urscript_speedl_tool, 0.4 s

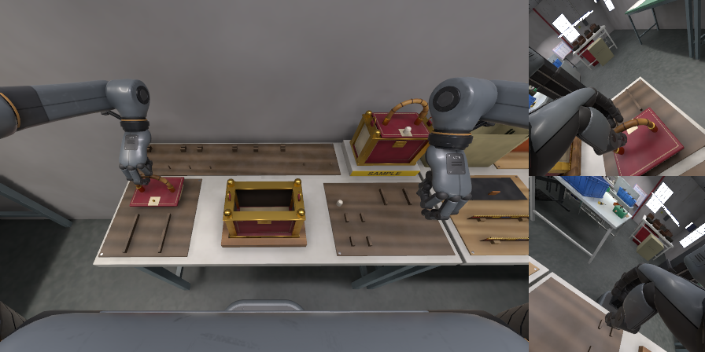R 371 436 234, 0 100 0, 0 0 -100, 32, tips 16 23 124, 26 71 124, 6 71 125, -13 40 66. L -353 519 369, -1 100 -1, 1 1 100, 18, tips 16 -29 123, 25 -64 125, 6 -63 125, -13 -42 58. Base. Head 0 55. Camera 1405, 0 82 57, 100 0 0

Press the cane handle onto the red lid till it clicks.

speedl(in_tool([0.000, 0.000, 0.000, 0.00, 0.00, 0.00]), a=5) # right
rq_move(170) # right
set_thumb([0.000, 0.000, 0.000]) # right
set_index([0.000, 0.000, 0.000]) # right
set_middle([0.000, 0.000, 0.000]) # right
set_ring([0.000, 0.000, 0.000]) # right
speedl(in_tool([-0.001, -0.001, -0.030, -0.02, -0.02, -0.04]), a=5) # left
rq_move(197) # left
set_thumb([0.000, -0.003, 0.000]) # left
set_index([0.000, 0.000, 0.000]) # left
set_middle([0.000, 0.000, 0.000]) # left
set_ring([0.000, 0.004, 0.013]) # left
set_base([0.000, 0.000, 0.000])
set_head([0.00, 0.00])
